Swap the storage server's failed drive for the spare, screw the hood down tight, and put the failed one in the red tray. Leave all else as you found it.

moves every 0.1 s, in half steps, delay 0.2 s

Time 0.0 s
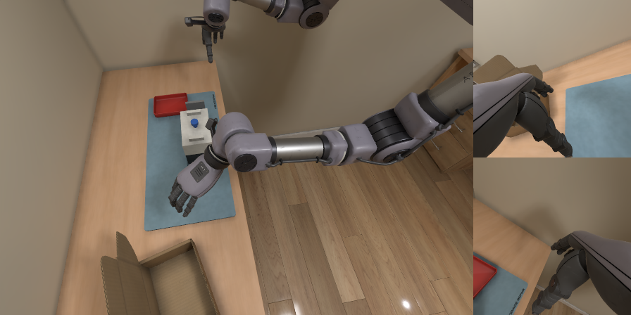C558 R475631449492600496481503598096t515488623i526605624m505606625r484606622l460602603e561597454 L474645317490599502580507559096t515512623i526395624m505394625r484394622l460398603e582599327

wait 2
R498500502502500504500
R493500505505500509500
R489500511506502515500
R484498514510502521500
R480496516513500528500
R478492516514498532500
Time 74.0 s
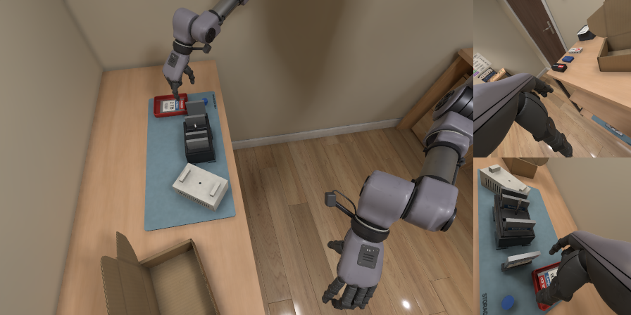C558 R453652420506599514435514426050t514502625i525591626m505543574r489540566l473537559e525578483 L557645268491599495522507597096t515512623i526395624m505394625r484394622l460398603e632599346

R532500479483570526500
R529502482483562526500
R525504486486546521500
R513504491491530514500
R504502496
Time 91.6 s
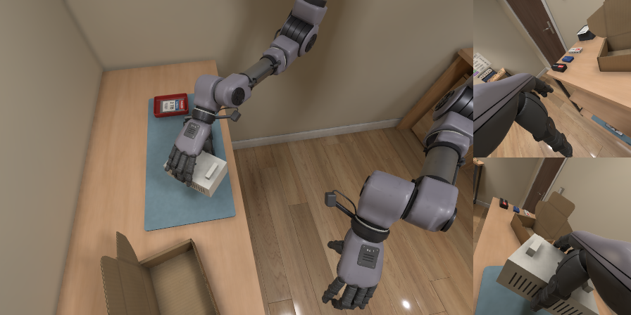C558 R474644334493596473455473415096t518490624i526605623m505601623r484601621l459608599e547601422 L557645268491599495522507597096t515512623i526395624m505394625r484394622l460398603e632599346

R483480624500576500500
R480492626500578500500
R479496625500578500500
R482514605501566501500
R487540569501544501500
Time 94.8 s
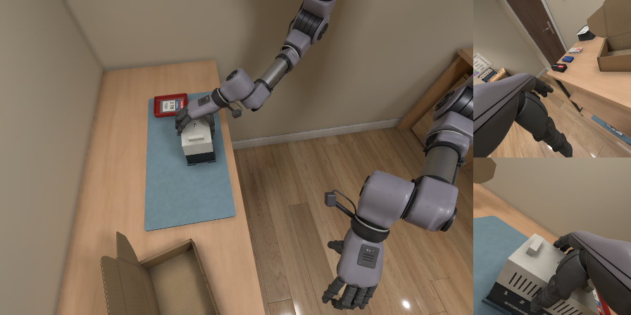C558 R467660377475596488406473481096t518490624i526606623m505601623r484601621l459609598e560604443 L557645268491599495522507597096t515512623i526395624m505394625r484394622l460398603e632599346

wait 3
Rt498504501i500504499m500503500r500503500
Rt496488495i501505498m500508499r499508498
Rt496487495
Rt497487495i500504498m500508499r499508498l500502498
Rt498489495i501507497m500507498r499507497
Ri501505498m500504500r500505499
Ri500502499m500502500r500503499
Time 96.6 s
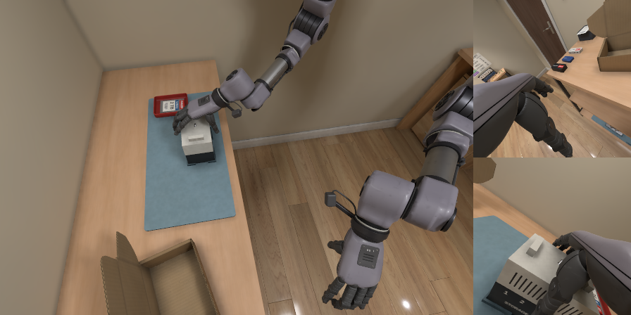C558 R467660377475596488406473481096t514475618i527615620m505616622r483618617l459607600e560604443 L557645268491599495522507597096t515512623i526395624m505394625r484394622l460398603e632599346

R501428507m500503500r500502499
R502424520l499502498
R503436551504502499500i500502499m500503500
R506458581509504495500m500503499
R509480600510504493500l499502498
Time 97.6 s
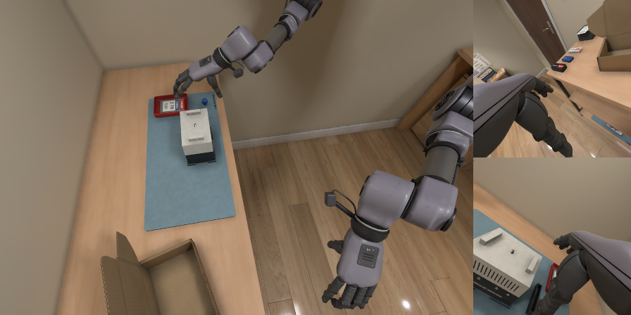C558 R470641402479598495404478482096t514474617i527620618m505623621r483620616l460605601e559599468 L557645268491599495522507597096t515512623i526395624m505394625r484394622l460398603e632599346

Rl499502499
hold
hold
Rt500499500i500498501m500499501r500499501
Rt501504502i499494503m500494502r502481505l502492504
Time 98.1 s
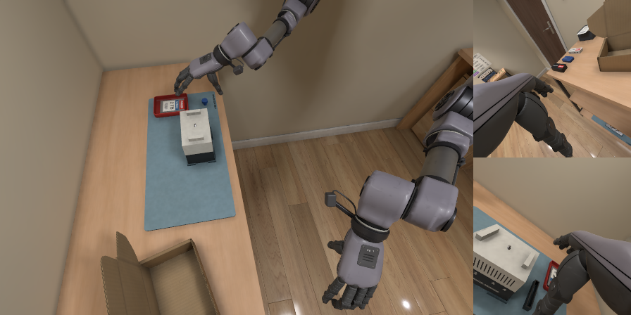C558 R470641404480598496404479482096t514474617i527620618m505624622r483620616l459606600e557597472 L557645268491599495522507597096t515512623i526395624m505394625r484394622l460398603e632599346

Rt501509504i499489505m500488503r505440495l508463508
Rt501509504i499490505m500487503r506425466l513437489
Ri499492504m500488502r504443447l512442462
Rr501476457l506467453
Rl501491471
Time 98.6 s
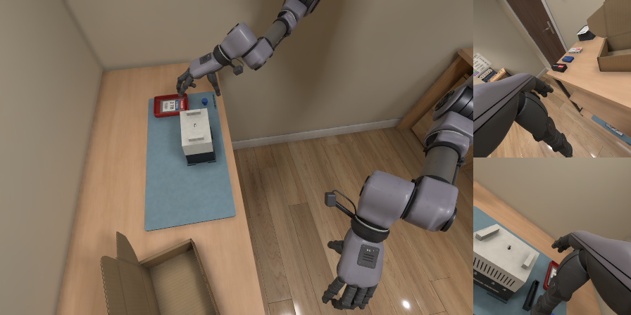C558 R470641404480598496404479482096t515484622i526609623m505611625r488551601l470556602e558597472 L557645268491599495522507597096t515512623i526395624m505394625r484394622l460398603e632599346

Rm500499500r500499493
R501504504t500507502i500498501m500498500r500500496l500500496
R496514522502502496500t500510502i500495501m500495500
R494528546502506490500t500513501i499492501m500492500
R490542569504508483500t500512500i499490500m500490500
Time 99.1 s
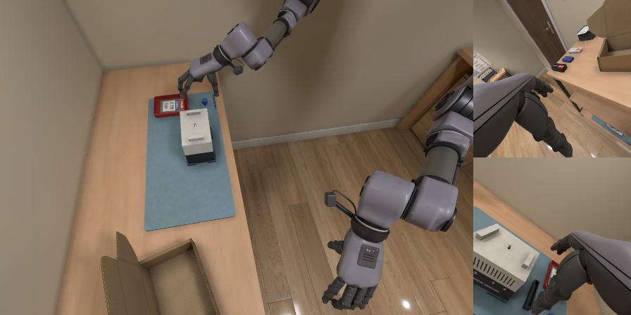C558 R470642405480598496404479482096t515490624i526604625m505605625r489540567l473537561e558597472 L557645268491599495522507597096t515512623i526395624m505394625r484394622l460398603e632599346

R490554584502508479500t499510500i499490500m500489500
R489564586502508479500t499509500i499490500m500489500
R491570579502508482500t500510500i499490500m500489500
R494576562502506487500t500511500i499490500m500489500
R495576545502504493500t500504500i499490500m500488500
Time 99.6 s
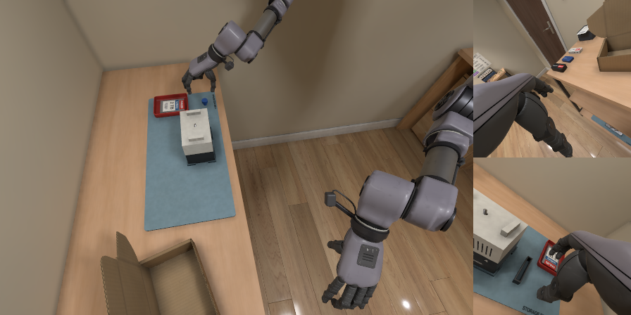C558 R468655424495600499401495488066t515507625i524588626m505590625r489540566l473537560e550589484 L557645268491599495522507597096t515512623i526395624m505394625r484394622l460398603e632599346

R497566530t500503500i500496500m500495500
R498546515t500502500i500496500m500495500
R501526507t500503500
Rt500501500i500497500
Rt500507499i500495499m500495499r500500498l500501498
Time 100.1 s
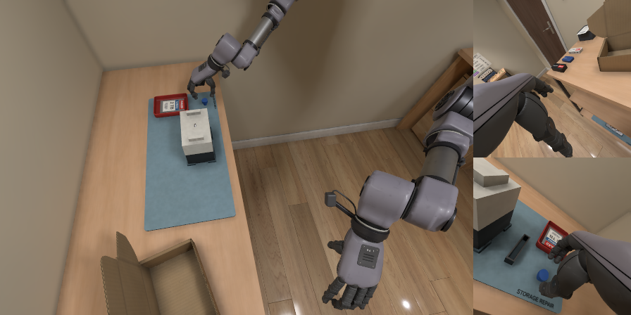C558 R467671433500600500400500491047t515515625i523578626m505578625r489540566l473537560e550590483 L557645268491599495522507597096t515512623i526395624m505394625r484394622l460398603e632599346

Rt500501500i500500499m500499500r500501500l500501500
R500502500t500501500i500498500m500499500r500500501
R500514500t500502500i500497500m500497500r500500501l500500501
R500528500t500502500i500499500m500499500
R500534500t500509499i500497499m500496499r500500498l500500499
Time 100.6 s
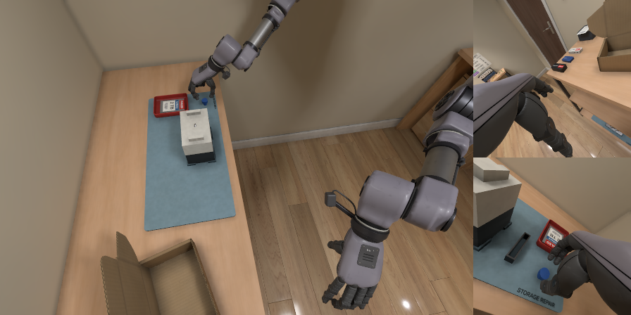C558 R467672433500600500400500491041t515519624i523575625m505575625r489540566l473538560e550590482 L557645268491599495522507597096t515512623i526395624m505394625r484394622l460398603e632599346

R500530500t500502500i500499500m500498500r500500499l500499500
R500518500t500503500i500498500
Rt501508498i500495499m500496499r500500498l500500498
Rt500499500i500501500m500501500r500500501l500501500
Ri500501500m500501500l500500501
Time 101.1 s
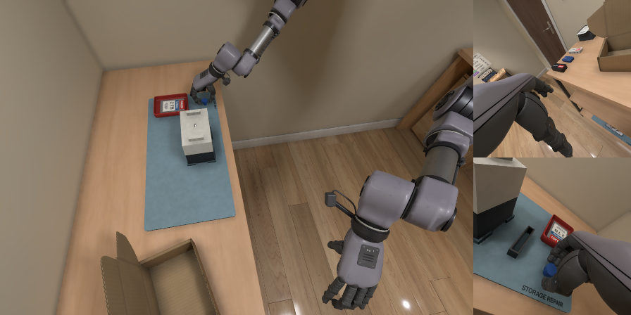C558 R467678433500600500400500491032t515524624i523571625m505571625r489540565l473537560e551593478 L557645268491599494522507597096t515512623i526395624m505394625r484394622l460398603e632599346

Rt499496501i500502501m500501501l500500501
Rt500503501i500497501m500496501
hold
Rt500505500i500495500m500495500
Rt500505500i499494500m500494500
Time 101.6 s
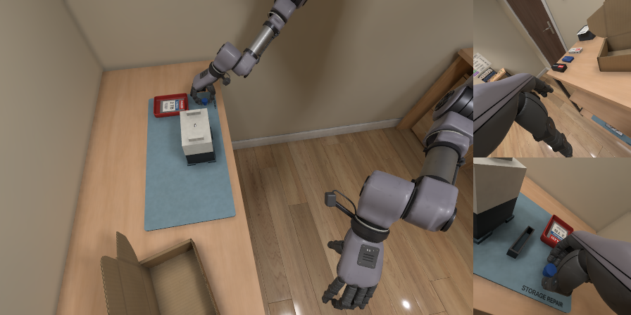C558 R467678433500600500400500491028t515526624i523570626m505569626r489540566l473538559e551593478 L557645268491599495522507597096t515512623i526395624m505394625r484394622l460398603e632599346

Rt500505500i499494500m500494500
Ri499494500m500494500
Rt500503499i500498499m500498499
Rt501509497i500496498m500497498r500500499l500500499
Rt501515495i500495498m500495497r500500497l500500497
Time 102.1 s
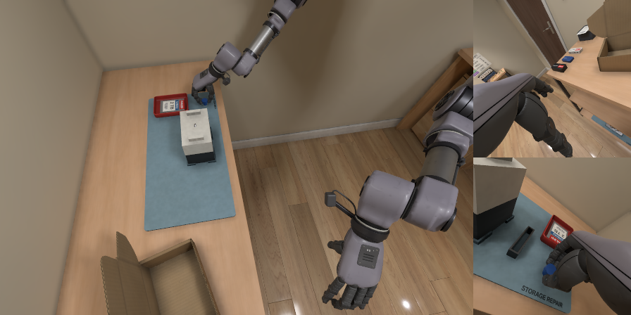C558 R467678433500600500400500491019t515529625i522563626m505563626r489540566l473538559e551593478 L557645268491599495522507597096t515512623i526395624m505394625r484394622l460398603e632599346

Rt501516495i499493498m500493497
R500476500r500500497
R500442500i499492498m500492497r500500497l500500498
R497406500500498500500l500500498
R497384494500494500500r500500497l500500498
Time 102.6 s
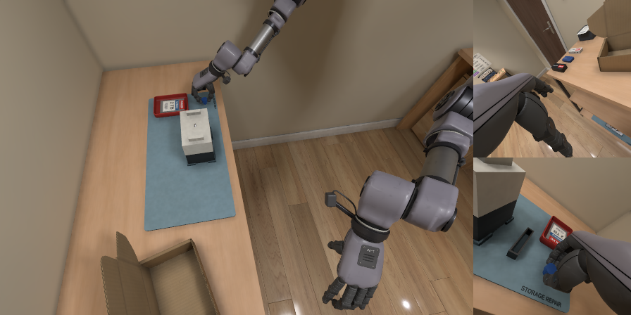C558 R468675433500600500400500491017t515531624i522564625m505563626r489540563l473538556e551593479 L557645268491599495522507597096t515512623i526395624m505394625r484394622l460398603e632599346

R499384472500476500500r500501497l500501498
R500398443501452499500
R499424422501434499500r500501497l500501498
R498444412499424499500
R498460412499420499500
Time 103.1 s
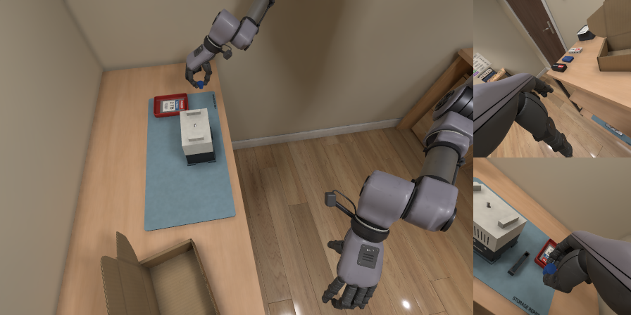C558 R467648425499600500405499468017t515531624i522564626m505563626r488541558l473539553e542578494 L557645268491599495522507597096t515512623i526395624m505394625r484394622l460398603e632599346

R498466415500418500500r500501499l500501498
R497474422500414500500
R498484432499410499500
R496492439499406499500
R496496442499402499500
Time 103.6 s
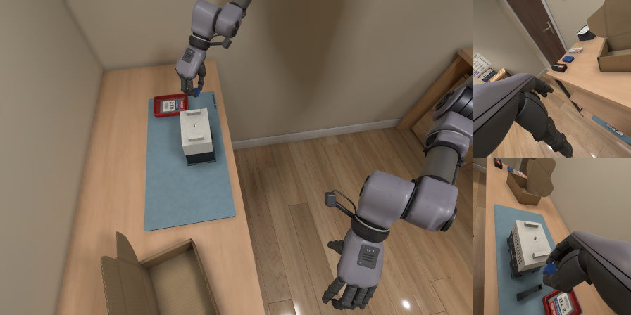C558 R467640404500600501450501413017t515531624i522564626m505563626r488542556l472540551e528575490 L557645268491599494522507597096t515512623i526395624m505394625r484394622l460398603e632599346

R498496442499402499500
R500496443499402499500
R498498445499404499500
R498500445499404499500
R500498446500408500500
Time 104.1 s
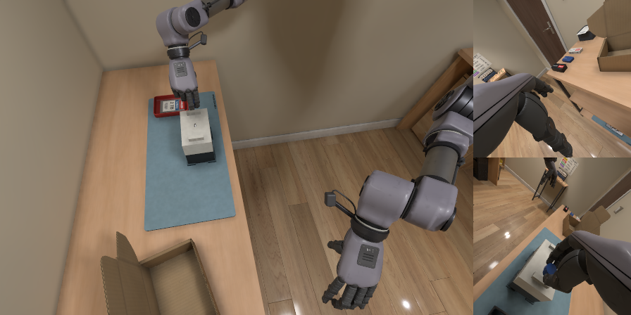C558 R467639390500600500533500405017t515531624i522564626m505563626r488542556l472540551e517581468 L557645268491599494522507597096t515512623i526395624m505394625r484394622l460398603e632599346

R501500450501414499500
R502504463501430499500
R502510479501450499500
R503514494503464500500
R501514499503472500500
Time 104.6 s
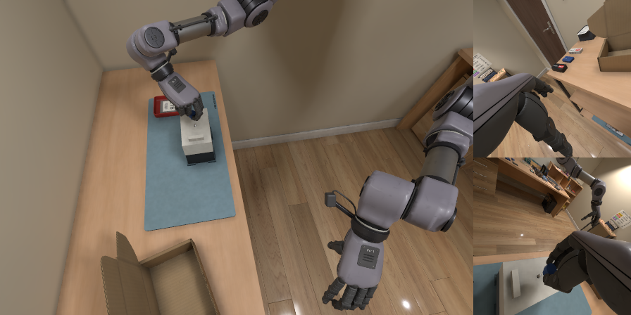C558 R467639379500600499587499451017t515531624i522564626m505563626r488542556l472540551e511583431 L557645268491599494522508597096t515512623i526395624m505394625r484394622l460398603e632599346

R500510500503482500500
hold
hold
hold
hold
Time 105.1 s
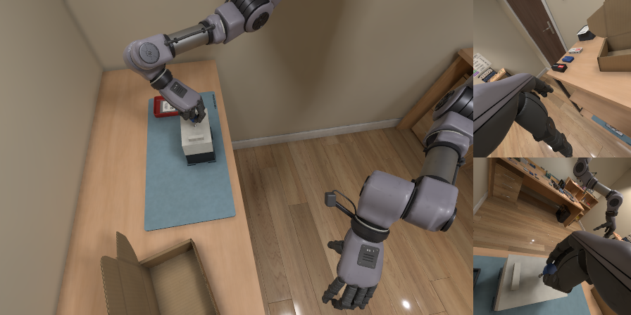C558 R467641379501600500594500467017t515531624i522564626m505563626r488542556l472540551e511581421 L557645268491599495522507597096t515512623i526395624m505394625r484394622l460398603e632599346

R501506499
R500510500
R500512500
R499510499
R501512499
R501512499
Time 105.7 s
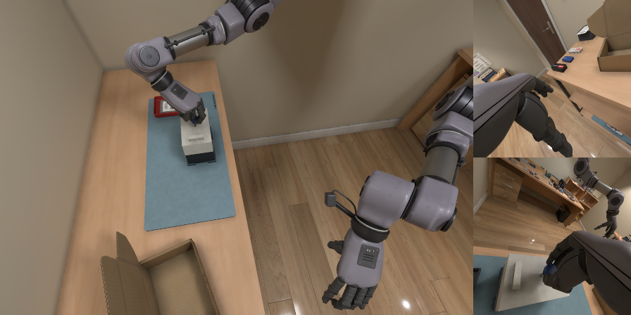C558 R467643379501600501594500467017t515531624i522564626m505563626r488542556l472540551e511581420 L557645268491599495522507597096t515512623i526395624m505394625r484394622l460398603e632599346

R500510500
R500510500
R500510500
R500512500t502514496r500501500
R497510500
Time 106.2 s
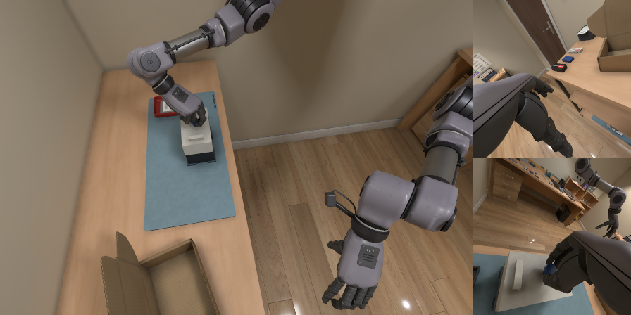C558 R467646378501600500594500467017t515531624i522564626m505563626r488542556l472540551e511581419 L557645268491599495522507597096t515512623i526395624m505394625r484394622l460398603e632599346

R500508500
R500500500
hold
hold
hold
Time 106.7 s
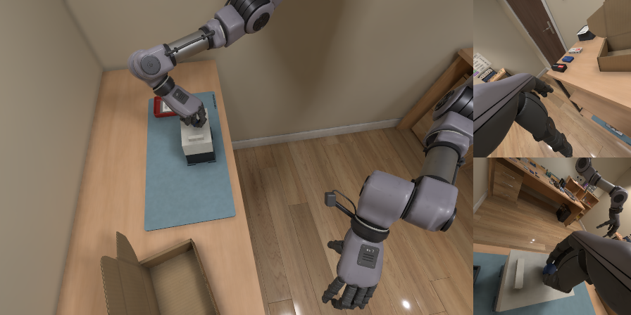C558 R467647378501600500594500467017t515531624i522563625m505563625r488543556l472540551e511580418 L557645268491599495522507597096t515512623i526395624m505394625r484394622l460398603e632599346

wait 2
R500500500499518501500t502517495i499491497m500492497
R500502500499540501500t502519494i499490497m500491496
R500502500499574501500m500490496
R500502500499606501500t502520494
R500502500499622501500
R501502499499628501500
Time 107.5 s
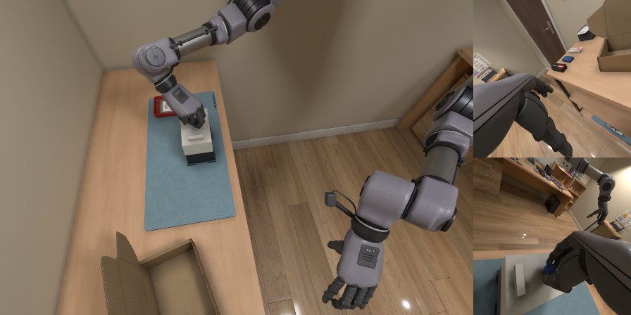C558 R467647378500600500582500442017t516531624i522563625m505563625r488543556l472540551e513585428 L557645268491599495522507597096t515512623i526395624m505394625r484394622l460398603e632599346

R501502499499626501500
R501502499497626500500
R501502499497626500500
R501502499499626501500
R500502497500626503500
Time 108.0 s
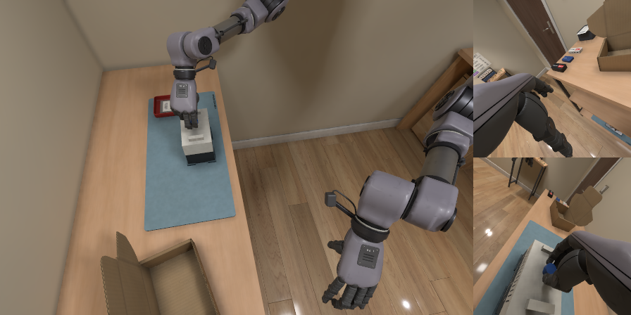C558 R467647378500600501487501401017t515531625i522563625m505562625r488543556l472540551e528593455 L557645268491599495522507597096t515512623i526395624m505394625r484394622l460398603e632599346

R500502497500626503500
R500502497501624501500
R500502497501626501500
R499502499501626501500
R499502499503624500500
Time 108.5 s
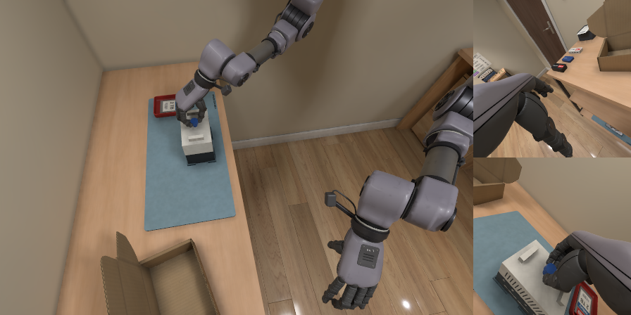C558 R467647378501600500405501468017t515531625i522563625m505562625r488543556l472540551e550603442 L557645268491599495522507597096t515512623i526395624m505394625r484394622l460398603e632599346

R499502499503626500500
R499502499503626500500
R499502499503628500500
R499502499501624499500
R499500499501624499500
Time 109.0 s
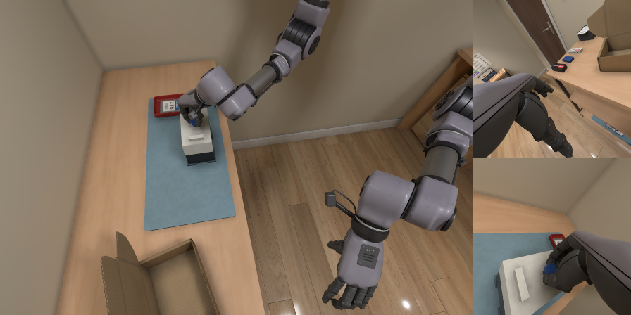C558 R467648378500600499429501571017t514530625i522563625m505562625r488543556l472540551e546599415 L557645268491599494522507597096t515512623i526395624m505394625r484394622l460398603e632599346

R500500500501618499500
R501500499503576497500
R501500499501532499500
hold
hold
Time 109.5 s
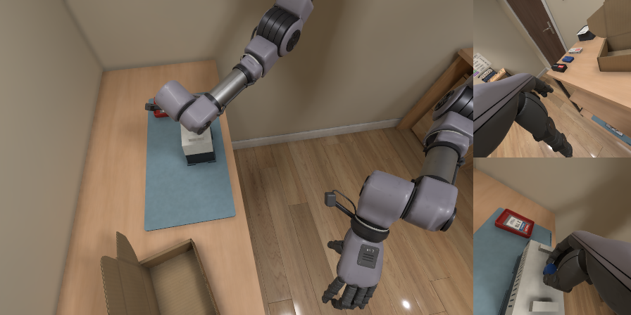C558 R467648378500600500519500598017t514531625i522563625m505563625r488543556l472540551e528584398 L557645268491599494522507597096t515512623i526395624m505394625r484394622l460398603e632599346

R500500500500494497500t503515495i499492497m500493497
R500500500500484497500t501505499i500497499m500497499
R501502499500460500500t499500500i500501500m500501500
R500502497499434501500t499499500
R501502499499410501500m500501500
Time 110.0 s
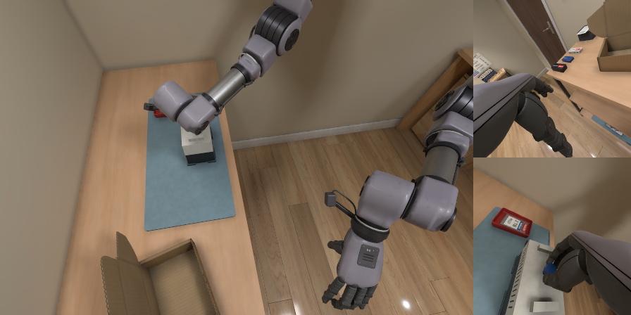C558 R467647378501600500516500599018t515530625i522564625m505563625r488543556l472540551e528584398 L557645268491599495522507597096t515512623i526395624m505394625r484394622l460398603e632599346

R501500499500392500500t500499500i500501500m500501500
R503500500501382501500t500497500i500503500m500502500
R500500500500378503500t500496500i500504500m500504500
R501500501499378501500i500503500
R501500501499378501500i500501500m500501500r500498504l500499504
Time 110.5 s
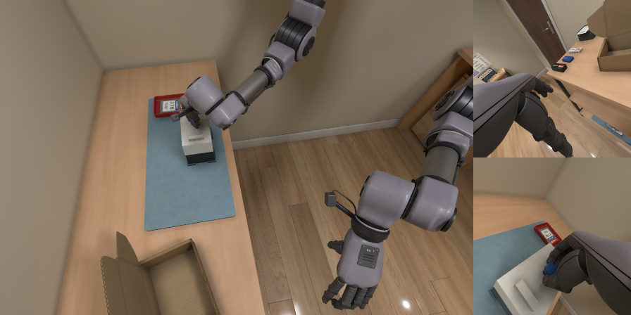C558 R467648378501600500441501580022t514528625i522566626m505566626r488543556l472540551e543597411 L557645268491599495522507597096t515512623i526395624m505394625r484394622l460398603e632599346

R501500501499380501500i500499500r500497506
R500500503499380501500t501500500r500497507l500499505
R500500503499382501500r500499506l500499505
R499498501499380501500
R500498500499380499500l500499503
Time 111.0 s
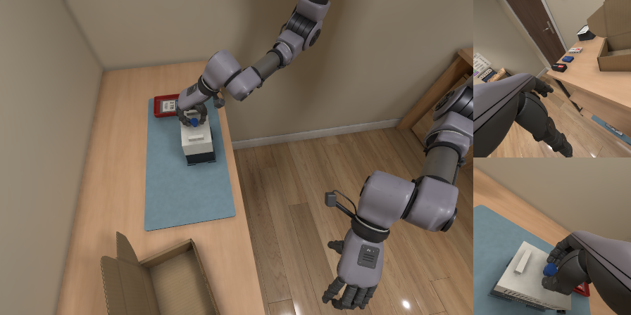C558 R467648378501600501401501486028t515525625i522568626m505568626r489540562l473539555e552603436 L557645268491599495522507597096t515512623i526395624m505394625r484394622l460398603e632599346

R499498501499380499500r500500501
R499500501497380497500t500501500r500500501
R499498501497380497500l500500501
R497496500497382497500
R497498500499380496500
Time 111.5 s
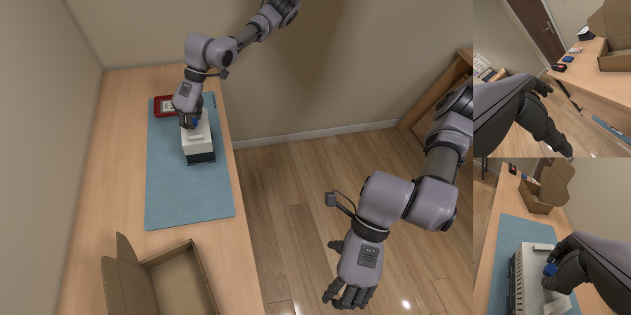C558 R468648378499600502465501406027t515525625i522568626m505568626r489540565l473538559e534596455 L557645268491599495522507597096t515512623i526395624m505394625r484394622l460398603e632599346

R497498500500380497500
R499496499500380497500
R500496497500380497500
R500496497500380497500
R500498497503380497500
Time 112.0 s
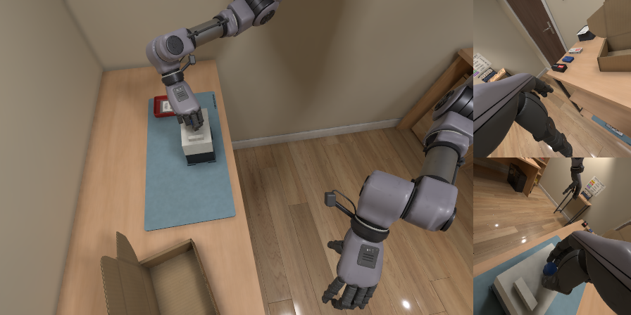C558 R467648379498600500564501424027t515526625i522568626m505568626r489540566l473538560e516587438 L557645268491599494522507597096t515512623i526395624m505394625r484394622l460398603e632599346

R503498497503378497500
R503494497504378499500
R503494500504386499500
R503496500504426499500
R501496499503470500500
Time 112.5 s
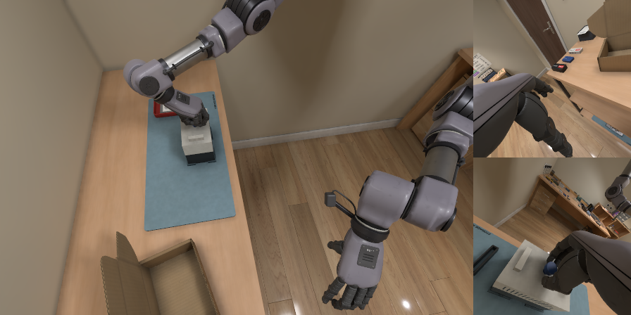C558 R466648378499600498598501518027t515526625i522568626m505568626r489540566l473538560e510572403 L557645268491599494522507597096t515512623i526395624m505394625r484394622l460398603e632599346

hold
hold
Rt500503500i500497500m500497500
Rt500506500i499494500m500494500
R500500500501502499500i499494500
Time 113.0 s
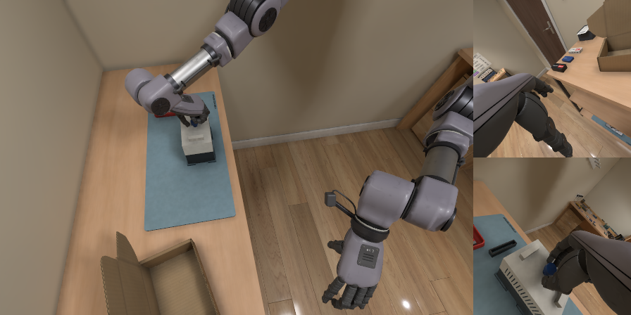C558 R467647378500600499587500550027t515526625i522568626m505568626r489540566l473538560e512569396 L557645268491599495522507597096t515512623i526395624m505394625r484394622l460398603e632599346

R500500500500504500500t500505500i500498500m500494500
R500500500500506500500t500505499i500496499m500497499
R501502501500508500500t501512496i499491497m500493496r500500498l500500498
R500500500500522500500t502520493i499489496m500491495r500500497
R500500500500540500500t502518494i499490497m500492496l500500497
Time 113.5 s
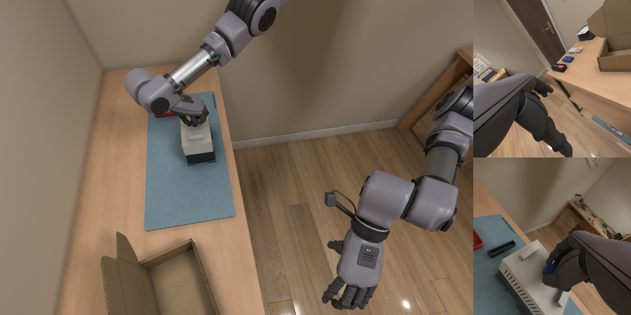C558 R467647378500600500588500548019t515530625i522565626m505563627r489540566l473538560e511569396 L557645268491599495522507597096t515512623i526395624m505394625r484394622l460398603e632599346

R500500500500574500500r500500497
R500500500499604501500r500500497l500500498
R500500500499618501500t502518494i499489497m500491497l500500498
R500500500497624500500t502519493i499488496m500491496r500500497l500500498
R500500500497626500500l500500498
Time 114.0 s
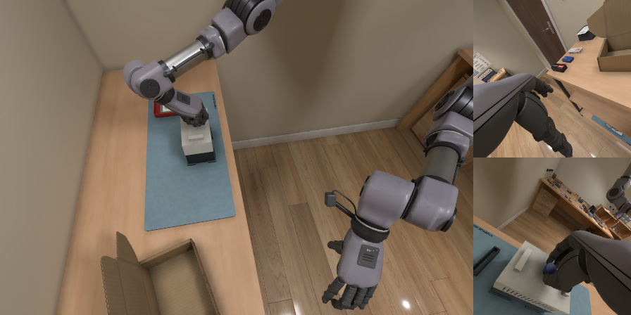C558 R467648378499600500600501500017t515531624i522564626m505563625r489540562l473538556e510575407 L557645268491599495522507597096t515512623i526395624m505394625r484394622l460398603e632599346

R500500500497624500500r500501497l500501498
R500500500497622500500
R500500500497624500500i499489497r500501498l500501498
R500500500497622503500
R500500497497626503500
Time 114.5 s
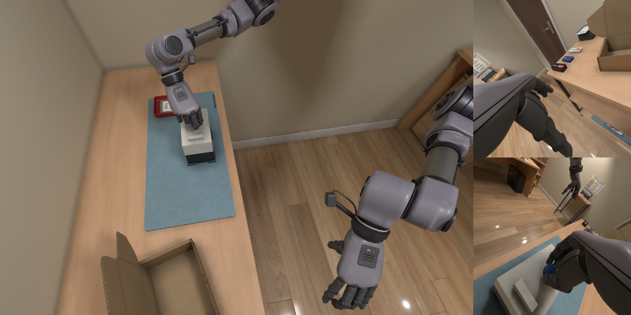C558 R467648378500600502546502411017t515531624i522563625m505563625r488541558l473538553e518589444 L557645268491599495522507597096t515512623i526395624m505394625r484394622l460398603e632599346

R500500497497624503500t503520494r500501499l500501499
R499500499500624503500
R499500499500624503500
R499500499500622503500
R499500499503622503500
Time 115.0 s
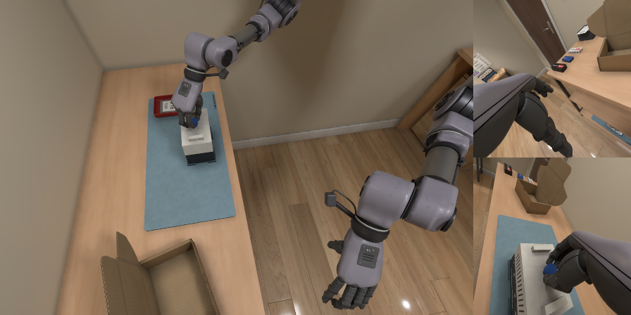C558 R467648378501600500442501419017t514531624i522563626m505563625r488542556l472539552e539598454 L557645268491599495522507597096t515512623i526395624m505394625r484394622l460398603e632599346

R499500499504624502500
R499500499504626502500t504520493m500492497r500501500l500501499
R499500499503626500500
R499500499503624500500
R499500499503624500500
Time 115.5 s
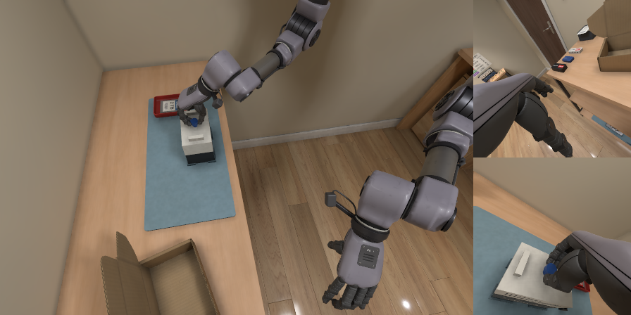C558 R467648378501600499401501514017t514531624i522563626m505563625r488543556l472540551e552603430 L557645268491599494522507597096t515512623i526395624m505394625r484394622l460398603e632599346

R499500499503624500500
R499498499504626499500
R499498499503622497500
R500498500503614497500
R500498500501574499500
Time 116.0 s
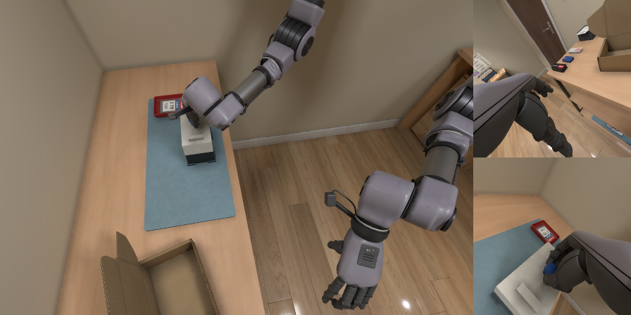C558 R467648378500600499467501594017t514531624i522563626m505563625r488543556l472541550e538593406 L557645268491599494522507597096t515512623i526395624m505394625r484394622l460398603e632599346

R500498500501530499500
hold
hold
R500498500500494500500t503515495i499491497m500493497
R500498500500484500500t501505499i500497499m500498499
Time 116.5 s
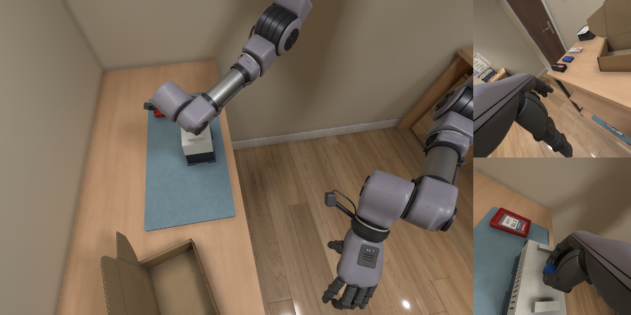C558 R467648378500600500522500598017t515531624i522564626m505563625r488543556l472541550e527583398 L557645268491599495522507597096t515512623i526395624m505394625r484394622l460398603e632599346

R500500500500460500500t500499500i500501500m500501500
R499500499500434500500
R500500500500408500500t499499500i500501500m500501500
R501500499500390500500m500501500
R503502500500384500500t500497500i500503500m500502500
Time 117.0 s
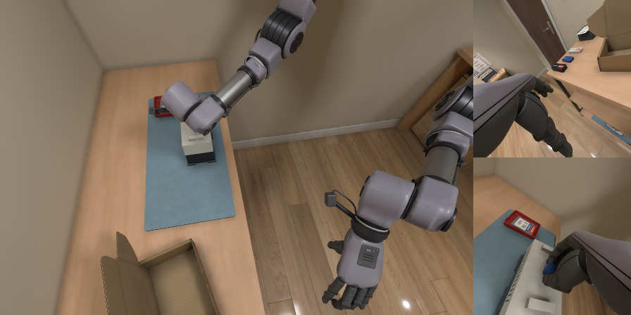C558 R467648378500600500495500600020t515529625i522565626m505565625r488543556l472541550e532588401 L557645268491599495522507597096t515512623i526395624m505394625r484394622l460398603e632599346

R503502500500380500500t500496500i500503500m500504500
R501500501500378500500
R501500501499380501500t500499500m500501500r500498503l500499503
R501500501499380501500r500499505l501497505
R501502501499378501500r500499505l501498506
